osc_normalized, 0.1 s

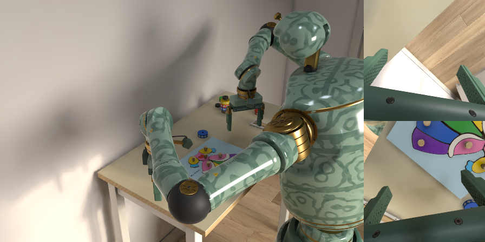R 359 -97 128, -1 1 -100, 70 71 1, 110. L 442 342 126, 0 1 -100, -47 88 1, 110. Base. Camera -79 1041 826, 46 -74 -49, -85 -52 -3

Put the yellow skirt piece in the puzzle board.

[0.001, -0.003, 0.000, 0.000, 0.000, 0.000, -1.00, 0.000, 0.000, 0.000, 0.000, 0.000, 0.000, -1.00, 0.000, 0.000, 0.000]
